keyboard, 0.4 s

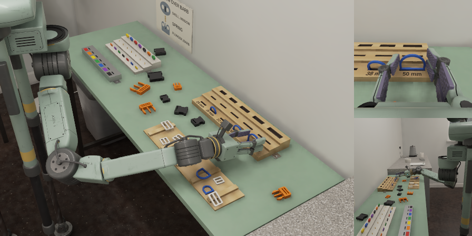R 235 847 1020, 83 22 52, 53 -1 -85, 56. Base. Camera 901, 0 60 80, 100 0 0

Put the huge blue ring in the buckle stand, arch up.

> f6 s1 x6
